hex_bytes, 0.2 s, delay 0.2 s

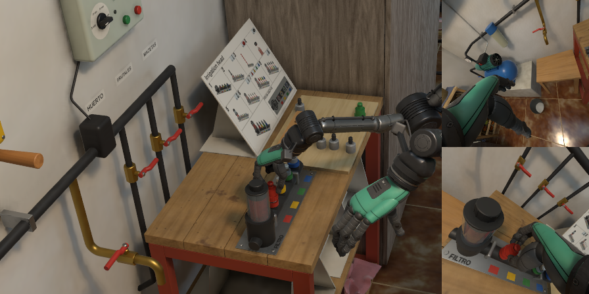R 8 1112 1514, -2 100 -2, -89 -1 45, 21, tips 14 29 124, 24 66 125, 5 65 125, -10 43 56, -22 42 50. L 178 895 1039, 0 100 0, 99 0 15, 96, tips 15 12 123, 21 -106 124, 4 -106 125, -13 -107 122, -28 -104 102. Base. Camera 1970, -6 54 84, 99 11 0

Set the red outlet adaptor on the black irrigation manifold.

8088047FA80480BD17ED7800800800800800800800800800800800800800800800800800800800800800000800800800800800800800800800800800800800800800800800800
